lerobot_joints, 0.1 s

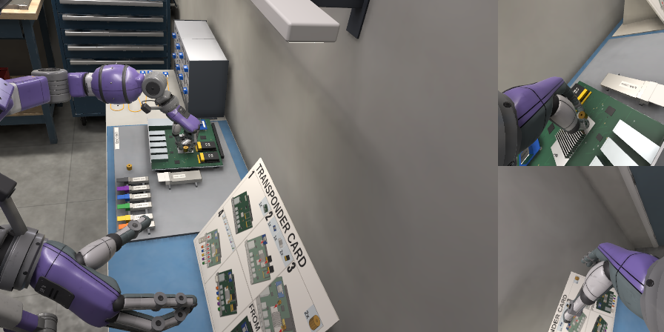R joints 38 75 41 139 -114 95 -42, 421 -356 414, 86 43 -27, 35 -89 -30, 96, tips 15 -12 123, 21 106 124, 4 106 125, -13 107 122. L joints 72 64 -43 86 81 -59 -14, 561 370 53, 0 0 -100, -90 43 1, 7, tips 15 -31 124, 16 -61 126, 7 -45 64, -10 -42 56. Torso joints 438. Base. Camera 397 -669 815, 28 74 -61, 96 -26 11
{"right_j1.pos": 38.5, "right_j2.pos": 75.0, "right_j3.pos": 40.9, "right_j4.pos": 138.7, "right_j5.pos": -114.3, "right_j6.pos": 95.1, "right_j7.pos": -42.3, "right_grip.pos": 100, "right_thumb_x.pos": 15.0, "right_thumb_y.pos": -12.0, "right_thumb_z.pos": 123.1, "right_index_x.pos": 21.1, "right_index_y.pos": 105.7, "right_index_z.pos": 124.2, "right_middle_x.pos": 3.9, "right_middle_y.pos": 106.3, "right_middle_z.pos": 125.3, "right_ring_x.pos": -12.5, "right_ring_y.pos": 106.7, "right_ring_z.pos": 121.6, "left_j1.pos": 71.5, "left_j2.pos": 64.5, "left_j3.pos": -42.7, "left_j4.pos": 85.7, "left_j5.pos": 80.7, "left_j6.pos": -59.2, "left_j7.pos": -14.2, "left_grip.pos": 7, "left_thumb_x.pos": 14.9, "left_thumb_y.pos": -31.3, "left_thumb_z.pos": 124.5, "left_index_x.pos": 15.9, "left_index_y.pos": -61.5, "left_index_z.pos": 125.6, "left_middle_x.pos": 6.7, "left_middle_y.pos": -44.8, "left_middle_z.pos": 63.5, "left_ring_x.pos": -10.1, "left_ring_y.pos": -42.2, "left_ring_z.pos": 56.4, "t1.pos": 438.2, "forward.pos": 0.0, "left.pos": 0.0, "turn_left.pos": 0.0}

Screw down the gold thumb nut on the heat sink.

{"right_j1.pos": 38.4, "right_j2.pos": 75.0, "right_j3.pos": 40.8, "right_j4.pos": 138.7, "right_j5.pos": -114.4, "right_j6.pos": 95.0, "right_j7.pos": -42.3, "right_grip.pos": 100, "right_thumb_x.pos": 14.9, "right_thumb_y.pos": -12.0, "right_thumb_z.pos": 123.1, "right_index_x.pos": 21.1, "right_index_y.pos": 105.6, "right_index_z.pos": 124.3, "right_middle_x.pos": 3.9, "right_middle_y.pos": 106.3, "right_middle_z.pos": 125.3, "right_ring_x.pos": -12.6, "right_ring_y.pos": 106.7, "right_ring_z.pos": 121.6, "left_j1.pos": 67.0, "left_j2.pos": 64.1, "left_j3.pos": -39.2, "left_j4.pos": 94.8, "left_j5.pos": 59.8, "left_j6.pos": -62.0, "left_j7.pos": 19.7, "left_grip.pos": 9, "left_thumb_x.pos": 14.8, "left_thumb_y.pos": -29.5, "left_thumb_z.pos": 124.4, "left_index_x.pos": 15.2, "left_index_y.pos": -62.3, "left_index_z.pos": 125.4, "left_middle_x.pos": 6.7, "left_middle_y.pos": -44.8, "left_middle_z.pos": 63.4, "left_ring_x.pos": -10.1, "left_ring_y.pos": -42.2, "left_ring_z.pos": 56.3, "t1.pos": 438.6, "forward.pos": 0.0, "left.pos": 0.0, "turn_left.pos": 0.0}
